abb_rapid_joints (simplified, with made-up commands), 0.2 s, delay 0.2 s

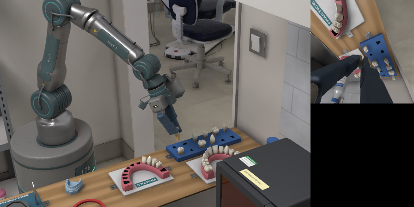R joints 4 12 111 2 32 -12, 591 -29 108, 41 -1 -91, -10 99 -5, 9. Torso joints 109. Camera 1175 -1347 958, -40 80 -46, 90 43 -4
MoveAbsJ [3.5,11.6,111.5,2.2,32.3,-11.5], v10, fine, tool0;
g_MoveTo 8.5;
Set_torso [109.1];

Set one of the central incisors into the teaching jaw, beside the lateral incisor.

MoveAbsJ [16.8,10.6,111.7,9.5,47.0,-53.5], v300, fine, tool0;
g_MoveTo 0.2;
